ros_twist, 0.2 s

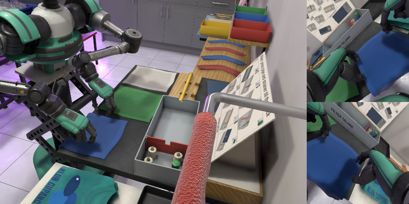R 425 -319 54, -2 5 -100, 96 27 0, 49, tips 15 15 124, 24 78 125, 7 79 125, -10 40 66, -21 39 59. L 393 -146 54, 0 -5 -100, -100 2 0, 48, tips 15 -15 124, 24 -78 125, 6 -79 125, -10 -40 66, -21 -39 60. Base. Camera 909 -796 664, -33 75 -57, 90 43 4

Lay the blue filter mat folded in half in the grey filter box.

right_twist: {linear: {x: -0.004, y: 0.000, z: -0.003}, angular: {x: 0.00, y: 0.00, z: 0.00}}
right_gripper: {position: 0.049}
right_thumb: {thumb_x: 0.000, thumb_y: 0.000, thumb_z: 0.000}
right_index: {index_x: 0.000, index_y: 0.000, index_z: 0.000}
right_middle: {middle_x: 0.000, middle_y: 0.000, middle_z: 0.000}
right_ring: {ring_x: 0.000, ring_y: 0.000, ring_z: 0.000}
right_little: {little_x: 0.000, little_y: 0.000, little_z: 0.000}
left_twist: {linear: {x: 0.000, y: 0.000, z: 0.000}, angular: {x: 0.00, y: 0.00, z: 0.00}}
left_gripper: {position: 0.048}
left_thumb: {thumb_x: 0.000, thumb_y: 0.000, thumb_z: 0.000}
left_index: {index_x: 0.000, index_y: 0.000, index_z: 0.000}
left_middle: {middle_x: 0.000, middle_y: 0.000, middle_z: 0.000}
left_ring: {ring_x: 0.000, ring_y: 0.000, ring_z: 0.000}
left_little: {little_x: 0.000, little_y: 0.000, little_z: 0.000}
cmd_vel: {linear: {x: 0.000, y: 0.000}, angular: {z: 0.00}}
